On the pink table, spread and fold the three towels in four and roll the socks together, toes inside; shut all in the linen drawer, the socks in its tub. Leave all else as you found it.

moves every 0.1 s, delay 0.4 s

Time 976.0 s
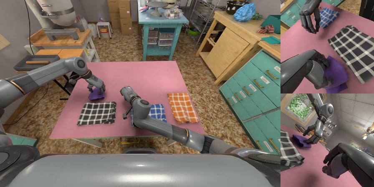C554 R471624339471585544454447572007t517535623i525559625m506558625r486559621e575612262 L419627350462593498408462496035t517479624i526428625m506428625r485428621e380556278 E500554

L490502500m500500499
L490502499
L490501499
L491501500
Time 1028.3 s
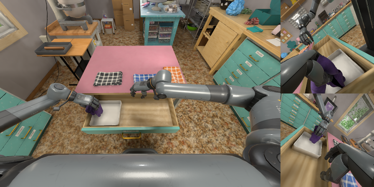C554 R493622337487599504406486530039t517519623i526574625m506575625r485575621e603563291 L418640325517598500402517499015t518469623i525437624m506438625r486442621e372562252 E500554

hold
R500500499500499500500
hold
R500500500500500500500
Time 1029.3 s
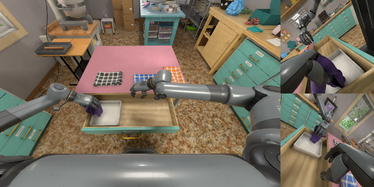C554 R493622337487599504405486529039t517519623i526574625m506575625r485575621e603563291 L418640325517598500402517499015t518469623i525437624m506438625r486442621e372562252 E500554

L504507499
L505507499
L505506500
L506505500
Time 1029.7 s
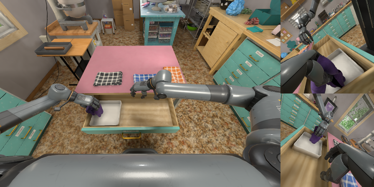C554 R493622337487599504405486529039t517519623i526574625m506575625r485575621e603563291 L419642325517598500402517499015t518469623i525437624m506438625r486442621e372564252 E500554

L507505500
L508505500
L508504500
L507504500
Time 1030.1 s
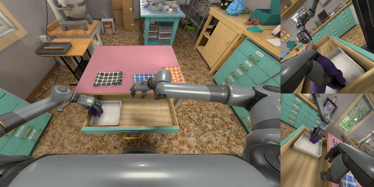C554 R493622337487599504405486529039t517519623i526574625m506575625r485575621e603563291 L421645325517598500402517499015t518469623i525437624m506438625r486442621e373566253 E500554

L507505500
L507505500
L507505500
L507505500500500501500
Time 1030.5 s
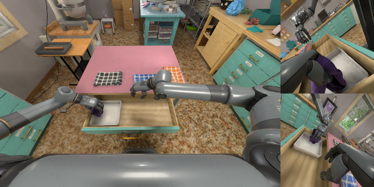C554 R493622337487599504405486529039t517519623i526574625m506575625r485575621e603563291 L424647325517598500402517499015t518469623i525437624m506438625r486442621e373568254 E500554

L507505499
L507505499
L507505500
L507505500500500501500
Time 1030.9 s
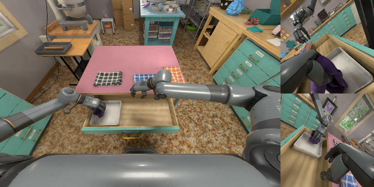C554 R493622337487599504405486529039t517519623i526574625m506575625r485575621e603563291 L427650325517598500402517499015t518469623i525437624m506438625r486442621e374569255 E500554

L507505500
L507505500
L507505500
L507505500500500501500
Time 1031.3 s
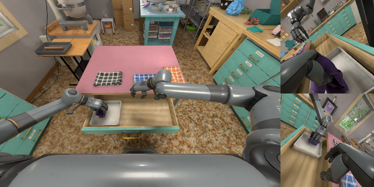C554 R493622337487599504405486529039t517519623i526574625m506575625r485575621e603563291 L430652325516599500401516499015t518469623i525437624m506438625r486442621e375571255 E500554

L506506500
L506506500
L506505500
L505503499500500501500
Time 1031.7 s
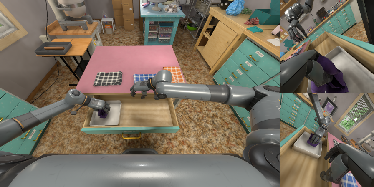C554 R493622337487599504405486529039t517519623i526574625m506575625r485575621e603563291 L433655325516599500401516499015t518469623i525437624m506438625r486442621e376573257 E500554

L503502499
L502502500
hold
hold
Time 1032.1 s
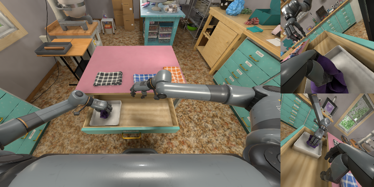C554 R493622337487599504405486529039t517519623i526574625m506575625r485575621e603563291 L436657325515599500401515499015t518469623i525437624m506438625r486442621e377574257 E500554

hold
L501502500
L502504500
L502506500
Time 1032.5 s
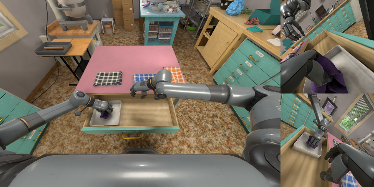C554 R493622337487599504405486529039t517519623i526574625m506575625r485575621e603563291 L437658325514599500401514499015t518469623i525437624m506438625r486442621e377575258 E500554

L501506500
L501505500t499501500i500499500m500499500r500498500
L500504499t499502500i500498500m500498500r499494500
L499502499t499508500i501492500m500491500r499492499
L499500499500500501500t500503500i500497500m500497500r499493500
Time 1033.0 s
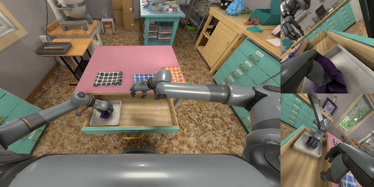C554 R493622337487599504405486529039t517519623i526574625m506575625r485575621e603563291 L437660325514599500401514499015t518469623i525437624m506438625r486442621e378576258 E500554

L498499500t500507500i501494500m500494500r499491500
Lt500503500i500498500m500498500r500495500
L498499500t500507500i501493500m500493500r499492500
L498499500500500501500t500501500i500498500m500498500r500498500
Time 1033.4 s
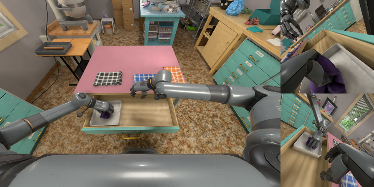C554 R493622337487599504405486529039t517519623i526574625m506575625r485575621e603563291 L437661325514599500401514499025t517474624i525432624m506432625r486436621e378577258 E500554

Lt500506500i501494500m500494500r499494500
L499499500t500502500i500498500m500498500r500498500
L498499500500501501500t500507500i501493500m500493500r499493500
Lt500502500i500499500m500498500r500498500
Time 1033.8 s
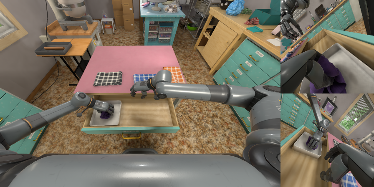C554 R493622337487599504405486529039t517519623i526574625m506575625r485575621e603563291 L436661325513599500401513499036t517480624i526427624m506427625r485427621e378576258 E500554

L499500500500500501500t500506500i501494500m500494500r499494500
L498500500t500502500i500498500m500499500r500498500
Lt500507500i501493500m500494500r499493500
L499499500t500502500i500499500m500498500r500498500
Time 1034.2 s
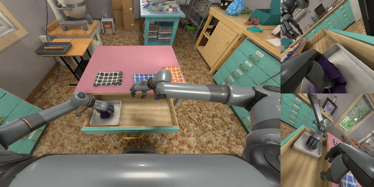C554 R493622337487599504405486529039t517519623i526574625m506575625r485575621e603563291 L436661325511599500401511500046t517484624i526422624m506422625r485422621e378576258 E500554

L498499499500500501500t500506500i501494500m500493500r499494500
Lt500502500i500499500m500498500r500499500
L499499500t500507500i501493500m500493500r499494500
L499499500500500501500t500506500i501494500m500494500r499494500
